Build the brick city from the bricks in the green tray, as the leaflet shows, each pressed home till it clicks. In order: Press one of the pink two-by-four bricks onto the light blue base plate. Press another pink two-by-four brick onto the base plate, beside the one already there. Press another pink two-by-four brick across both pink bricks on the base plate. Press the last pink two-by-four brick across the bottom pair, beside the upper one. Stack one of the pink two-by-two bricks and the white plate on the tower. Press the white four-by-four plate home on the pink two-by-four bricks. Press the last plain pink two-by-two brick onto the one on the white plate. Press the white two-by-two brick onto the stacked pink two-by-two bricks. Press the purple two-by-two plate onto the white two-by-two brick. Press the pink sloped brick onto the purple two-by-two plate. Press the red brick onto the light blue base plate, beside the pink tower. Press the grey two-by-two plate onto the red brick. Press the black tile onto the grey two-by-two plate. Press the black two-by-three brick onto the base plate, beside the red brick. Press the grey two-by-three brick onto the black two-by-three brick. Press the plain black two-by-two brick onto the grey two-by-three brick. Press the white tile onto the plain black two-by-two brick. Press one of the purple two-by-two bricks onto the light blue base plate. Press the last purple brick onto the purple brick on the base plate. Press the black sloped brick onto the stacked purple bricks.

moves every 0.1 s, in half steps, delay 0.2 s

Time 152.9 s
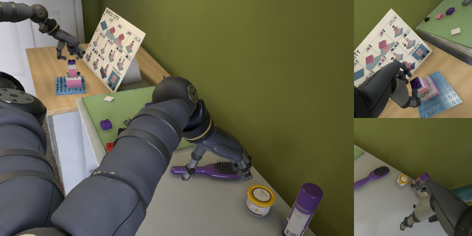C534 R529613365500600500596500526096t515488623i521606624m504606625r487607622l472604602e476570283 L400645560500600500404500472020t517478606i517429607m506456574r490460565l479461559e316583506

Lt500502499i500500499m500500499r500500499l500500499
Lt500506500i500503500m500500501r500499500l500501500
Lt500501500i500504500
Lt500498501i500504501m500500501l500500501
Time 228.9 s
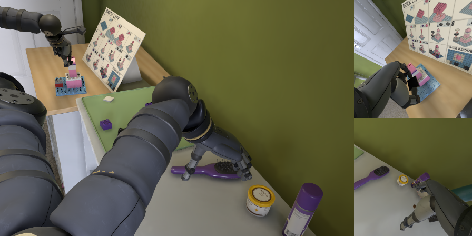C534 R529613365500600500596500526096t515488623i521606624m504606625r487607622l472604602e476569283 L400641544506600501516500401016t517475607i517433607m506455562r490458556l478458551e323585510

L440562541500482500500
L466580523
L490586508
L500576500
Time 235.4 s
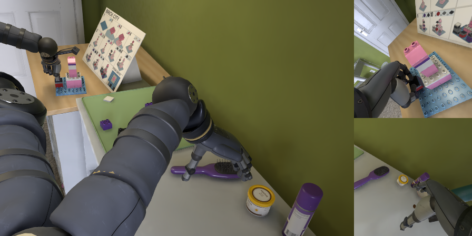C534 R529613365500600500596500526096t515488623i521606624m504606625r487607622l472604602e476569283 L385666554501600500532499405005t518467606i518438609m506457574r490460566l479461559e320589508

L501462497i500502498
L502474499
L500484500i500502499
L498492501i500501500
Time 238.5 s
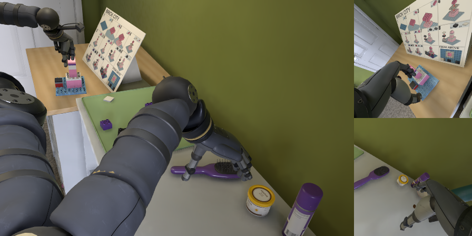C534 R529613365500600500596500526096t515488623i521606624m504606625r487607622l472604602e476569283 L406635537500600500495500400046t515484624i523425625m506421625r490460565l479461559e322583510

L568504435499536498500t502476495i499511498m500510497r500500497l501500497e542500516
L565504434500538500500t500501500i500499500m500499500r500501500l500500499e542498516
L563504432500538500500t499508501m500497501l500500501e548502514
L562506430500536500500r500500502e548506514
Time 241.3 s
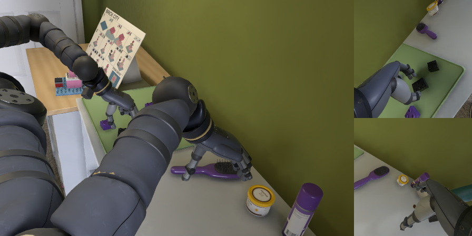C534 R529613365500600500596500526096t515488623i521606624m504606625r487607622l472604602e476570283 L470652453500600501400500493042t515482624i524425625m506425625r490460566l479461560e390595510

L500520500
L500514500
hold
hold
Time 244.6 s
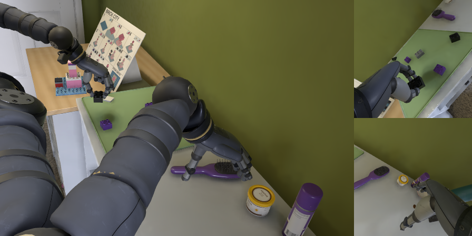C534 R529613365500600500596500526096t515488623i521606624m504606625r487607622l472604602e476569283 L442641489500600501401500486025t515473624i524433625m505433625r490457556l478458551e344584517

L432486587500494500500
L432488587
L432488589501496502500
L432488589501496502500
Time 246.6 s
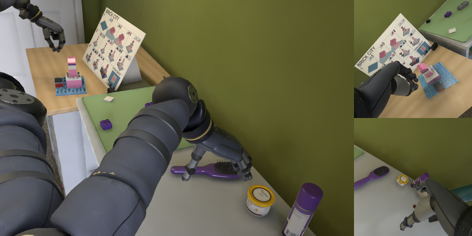C534 R529613365500600500596500526096t515488623i521606624m504606625r487607622l472604602e476569283 L384634564501600500404501473000t515459625i524444626m506447626r490460566l479461559e308582501

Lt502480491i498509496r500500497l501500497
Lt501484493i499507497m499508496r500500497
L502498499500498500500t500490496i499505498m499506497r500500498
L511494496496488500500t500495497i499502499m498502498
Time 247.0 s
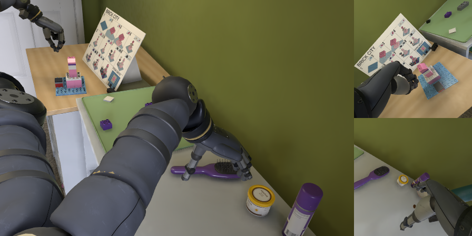C534 R529613365500600500596500526096t515488623i521606624m504606625r487607622l472604602e476570283 L384634564501600500404501473000t516455624i524448625m507450625r490460565l479461558e308582501

L523490494492478496500t500502499i500498500m499497500r500500502l500500502
L533494490490470495500t500515500i501488501m500486501
L536500487490466495500t500524501i501478502m500477502
L536504487489466493500t500530501i500478501m500477501r500500502l500500502
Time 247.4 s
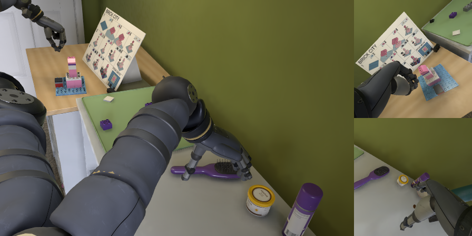C534 R529613365500600500596500526096t515488623i521606624m504606625r487607622l472604602e476570283 L387633563503600497407501462000t516457623i524446625m506448625r490460564l479461557e308582501

L536506487489466493500t499523500i499480499m500479499l500500501
L536508487491466493500i499488499m500488499
L536508487491466493500t499505500i499494499
L533508486490466491500
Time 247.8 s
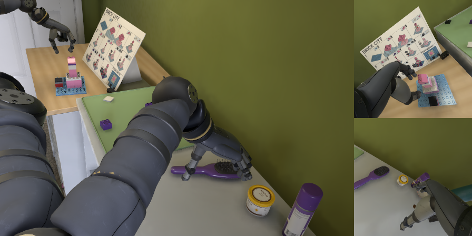C534 R529613365500600500596500526096t515488623i521606624m504606625r487607622l472604602e476570283 L394633560508599490418501443046t516484624i524424626m506423626r490460566l479461559e309582501

L533508486492466490500
L533510486492466490500
L534510488492464490500
L533512486492464490500
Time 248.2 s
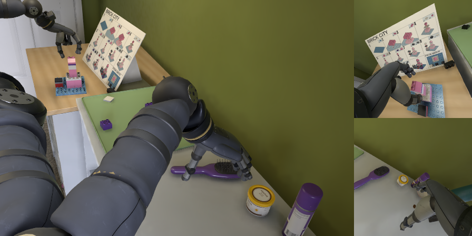C534 R529613365500600500596500526096t515488623i521606624m504606625r487607622l472604602e476570283 L402635557517598487435501424057t515490624i524418625m506417625r490460566l479461560e310583502

L535512485494466489500
L535510485493466488500
L533510486495464487500
L534510483496464489500
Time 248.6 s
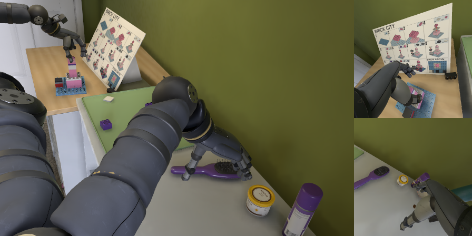C534 R529613365500600500596500526096t515488623i521606624m504606625r487607622l472604602e476570283 L411638554529595488460501408057t515490624i523418625m506417625r490460566l479461560e314584505

L534510483498466488500
L535510485498466488500
L535510485498466488500e532506518
L534510483500466487500e537506519
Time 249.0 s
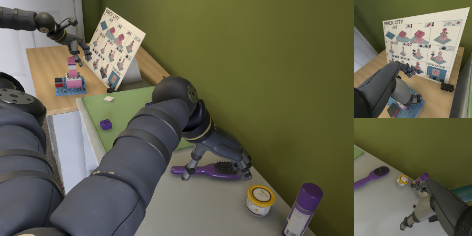C534 R529613365500600500596500526096t515488623i521606624m504606625r487607622l472604602e476570283 L418640551540592495485501401057t515490624i523418625m506417625r490460566l479461560e319586508

L535510485501464487500
L536512482500464487500
L536512482501466487500
L536512482503466486500
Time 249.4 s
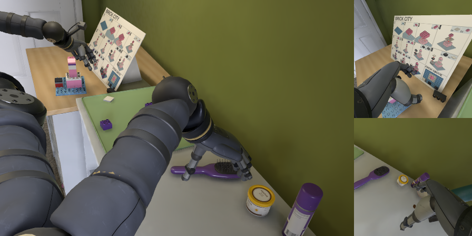C534 R529613365500600500596500526096t515488623i521606624m504606625r487607622l472604602e476570283 L426642548548587506511501401057t515490624i523418625m506417625r490460566l479461560e328589512

L536514482502466489500
L536516482502466489500
L536520482505466490500
L537522484507464489500e577528508
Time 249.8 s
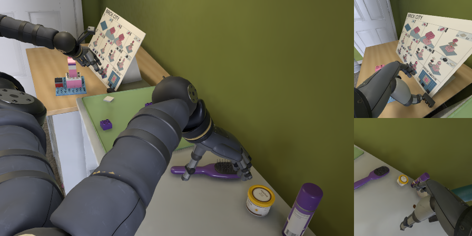C534 R529613365500600500596500526096t515488623i521606624m504606625r487607622l472604602e476570283 L433644545553583519533500406057t515490624i523418625m506417625r490460566l479461560e337593514

L537528484507466489500
L534540483507468491500
L529552485506472493500
L518552491504484494500
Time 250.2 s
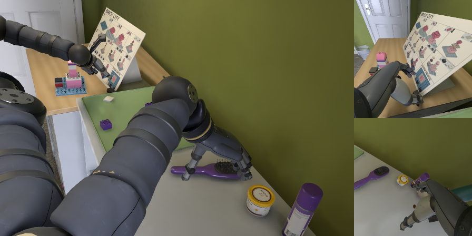C534 R529613365500600500596500526096t515488623i521606624m504606625r487607622l472604602e476569283 L441649542552577536556500417057t515490624i523418625m506417625r490460566l479461560e353599516

L506546498e512540487
L498528501500500500500e499526492
Le499510496
hold
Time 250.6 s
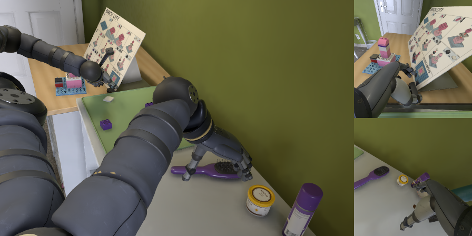C534 R529613365500600500596500526096t515488623i521606624m504606625r487607622l472604602e476569283 L445659540550574545567500425057t515490624i523418625m506417625r490460566l479461560e362608513

hold
L500506500494502500500
L500514500489506498500e484510497
L498522501490506497500e482522492
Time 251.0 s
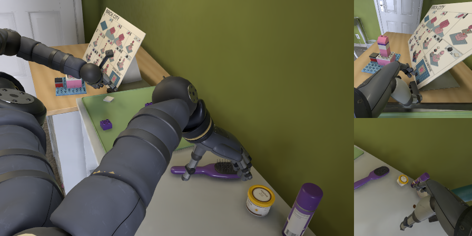C534 R529613365500600500596500526096t515488623i521606624m504606625r487607622l472604602e476569283 L445660540550574545567500425057t515490624i523418625m506417625r490460566l479461560e362610513

L498526501e490528489
L500526500498500501500e496528489
L499522498498500501500e497522491
L500516500e498512494
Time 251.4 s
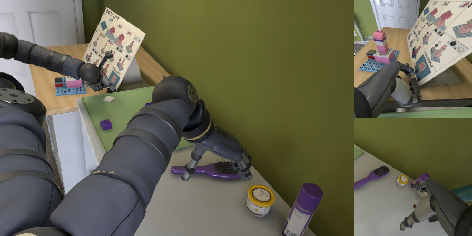C534 R529612365500600500596500526096t515488623i521606624m504606625r487607622l472604602e476569283 L445665540552576539564495423057t515490624i523418625m506417625r490460566l479461560e359613511

L498512501e499506496
hold
hold
hold
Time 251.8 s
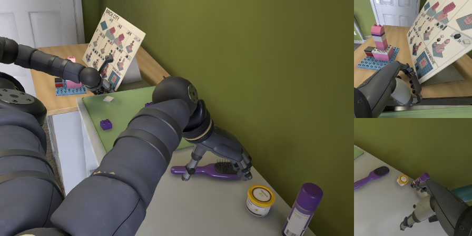C534 R529613365500600500596500526096t515488623i521606624m504606625r487607622l472604602e476569283 L445669540552577538564494423057t515490624i523418625m506417625r490460566l479461560e359617510

Lt500493500i500505500m500505500
hold
Li500505500m500505500
Lt500496500i500505500m500505500
Lt500496500i500505500m500505500
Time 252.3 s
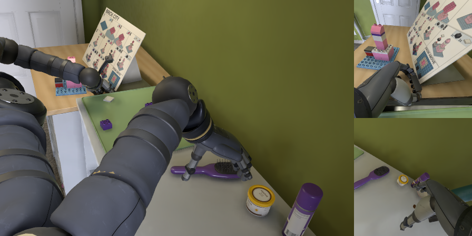C534 R529613365500600500596500526096t515488623i521606624m504606625r487607622l472604602e476569283 L445669540552577538564494423047t515484624i523422625m506422625r490460566l479461560e359617510

Lt500501500i500499500m500501500
Lt501492499i500502500m500503499r500500499l500500499
Lt501484497i499506499m500506498r500500497l500500497
Lt502479495i499510498m500509497
Lt501481496r500500497
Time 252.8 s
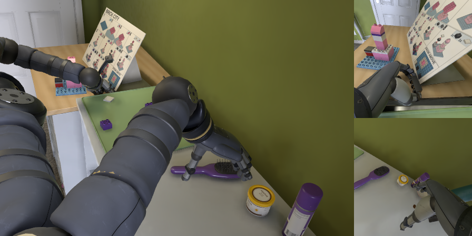C534 R529613365500600500596500526096t515488623i521606624m504606625r487607622l472604602e476569283 L445669540552577538564494423046t515484625i524423625m506423626r490460566l479461559e359617510

Lt501480496i499511498m500511497r500500497l501499498
Lr500500497l501499498
Lr500500497l501499498
Lr500500497l500500498
hold
L500496500r500499497l500500498
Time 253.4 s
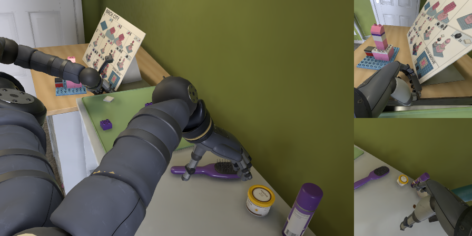C534 R529613365500600500596500526096t515488623i521606624m504606625r487607622l472604602e476569283 L445669540552577538564494423043t515482624i523424625m507424625r490460560l479460555e359617510

L497490499
L492484501499500503500
L488478502494502507500r499499499l500499499
L482476504486502514500
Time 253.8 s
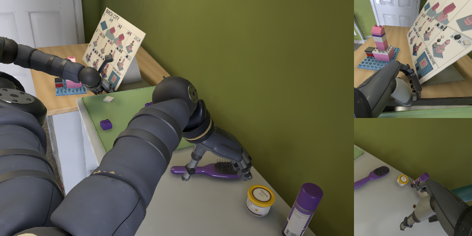C534 R529613365500600500596500526096t515488623i521606624m504606625r487607622l472604602e476569283 L444667540551577538564495423043t515482624i523424625m507424625r491459557l479460552e358616510

L478474504480502522500
L473480501477504525500r500499499l500499499
L468486499477504525500
L459494494477504525500
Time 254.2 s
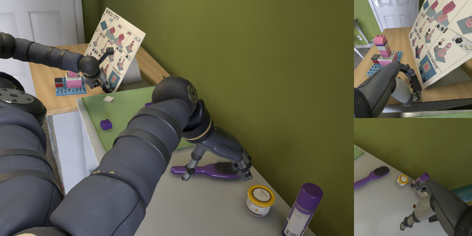C534 R529613365500600500596500526096t515488623i521606624m504606625r487607622l472604602e476569283 L439662540540588526563494423043t515482624i523424625m507424625r490458557l478459551e357611512

L453494487477506525500
L448496485478508527500e481476507
L447498483478508527500
L451498482479508529500
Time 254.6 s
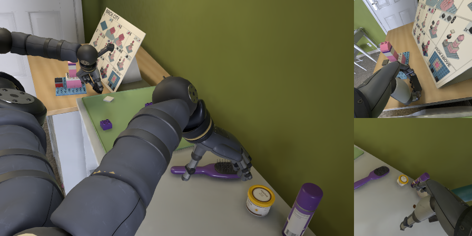C534 R529613365500600500596500526096t515488623i521606624m504606625r487607622l472604602e476569283 L430662538526596511562493422043t515482624i523424625m507424625r490458556l478458551e354609513

L457500482479508529500
L464500483479508529500
L467502485479508529500e508486505
L469506486481508528500e514478508
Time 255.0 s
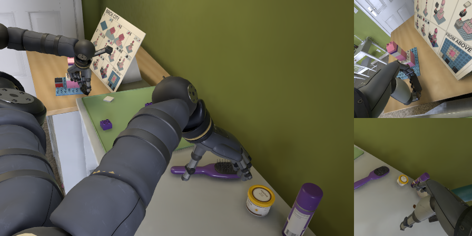C534 R529613365500600500596500526096t515488623i521606624m504606625r487607622l472604602e476569283 L419662533505600495558493419043t515482624i523424625m507424625r490458556l478458551e352605514

L469508486481508530500e517480506
L474508486481508530500e524482506
L478508487481508528500e525482506
L483510489484506527500e529484504
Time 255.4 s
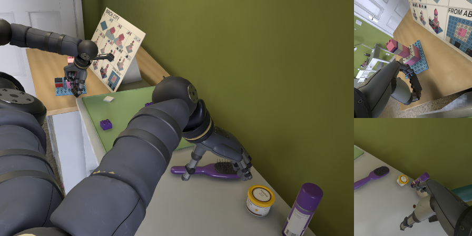C534 R529612365500600500596500526096t515488623i521606624m504606625r487607622l472604602e476569283 L411663530482596481555493417043t515482624i523424625m507424625r490458556l478458551e354602515

L486512492486506524500e531482503
L492512495487504522500e533482503
L495512498489504521500e537486501
L497514497490504519500e536492500
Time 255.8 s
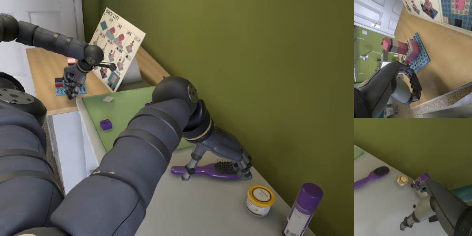C534 R529613365500600500596500526096t515488623i521606624m504606625r487607622l472604602e476569283 L407665527461587470552494415043t515482624i523424625m507424625r490458556l478458551e362597516

L499514496491502516500e535496498
L499514498495500510500e525500497
L500516500498500505500e516500498
L500514500e508496499
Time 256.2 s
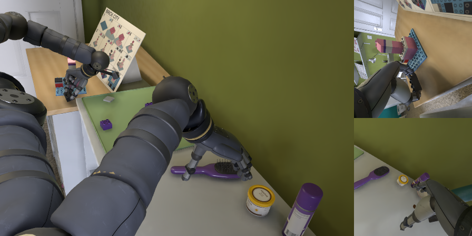C534 R529613365500600500596500526096t515488623i521606624m504606625r487607622l472604602e476569283 L406667526451580466551494414043t515482624i523424625m507424625r490458556l478458551e368596516

L501510502e506494500
Le504492500
L500502500
hold
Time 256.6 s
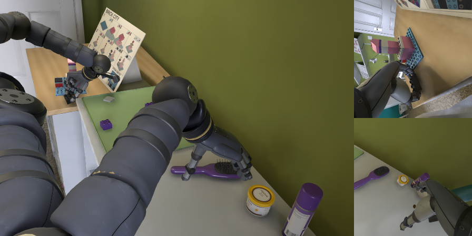C534 R529613365500600500596500526096t515488623i521606624m504606625r487607622l472604602e476569283 L406670527450579465551494414043t515482624i523425625m507424625r490458556l478458551e371595516

hold
Lt501490499i500505500m500505499
Lt500499500i500500501m500501500
Lt500501500i500498500m500498500
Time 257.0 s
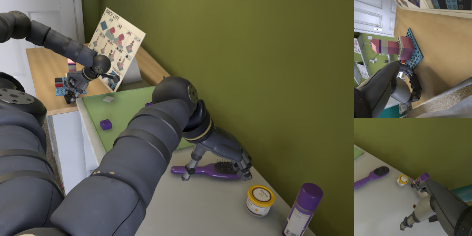C534 R529613365500600500596500526096t515488623i521606624m504606625r487607622l472604602e476569283 L406670527450579465551495414043t515482624i523424625m507424625r490458556l478458551e371595516

Lt500502500i500497500m500497500
Lt500503500i500496500m500496500
Lt500506500i500493500m500494500r500501502l500501501
Li500492500r500503503l501503503
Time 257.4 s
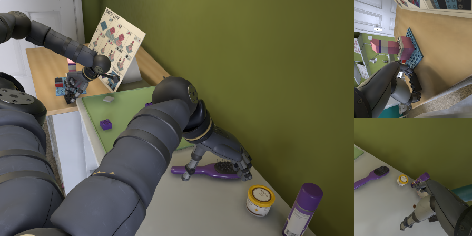C534 R529613365500600500596500526096t515488623i521606624m504606625r487607622l472604602e476569283 L406670526450579465551495414047t515484624i523423625m507422625r490458556l478458551e371595516

Li501492500m500497500r500501506l500501504
Lr500501504l500501503
Lr500500503l500499504
Lr500500502l501501504
